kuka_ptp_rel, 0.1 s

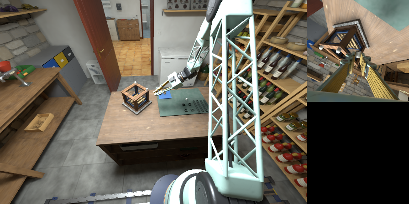R joints 12 50 106 63 60 4, 777 114 1068, 0 79 -61, -92 -24 -32, 18. Torso joints 278. Base. Head -5 47. Camera 60 204 1707, 68 -5 -73, -8 -100 0

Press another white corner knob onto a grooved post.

PTP_REL {A1 -0.54, A2 0.83, A3 0.35, A4 2.27, A5 2.64, A6 0.65}
GRIP(0.0)
